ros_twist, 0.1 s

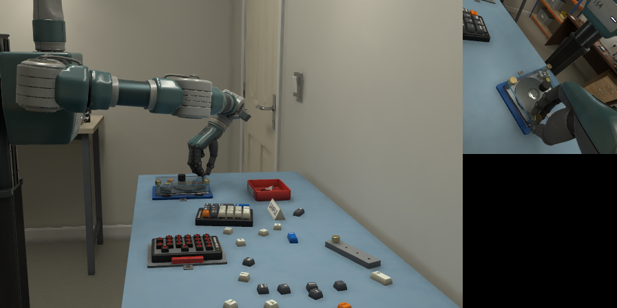R 442 153 903, 1 -1 -100, -89 -45 0, 8, tips 16 36 124, 24 58 125, 6 59 126, -10 42 56, -22 42 51. Base. Camera 297 -1285 1246, 15 97 -20, 99 -15 1

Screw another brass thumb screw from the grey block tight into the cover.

twist: {linear: {x: -0.006, y: -0.003, z: -0.001}, angular: {x: 0.05, y: -0.01, z: -1.94}}
gripper: {position: 0.000}
thumb: {thumb_x: 0.000, thumb_y: 0.000, thumb_z: 0.000}
index: {index_x: 0.000, index_y: 0.000, index_z: 0.000}
middle: {middle_x: 0.000, middle_y: 0.000, middle_z: 0.000}
ring: {ring_x: 0.000, ring_y: 0.000, ring_z: 0.000}
little: {little_x: 0.000, little_y: 0.000, little_z: 0.000}
cmd_vel: {linear: {x: 0.000, y: 0.000}, angular: {z: 0.00}}
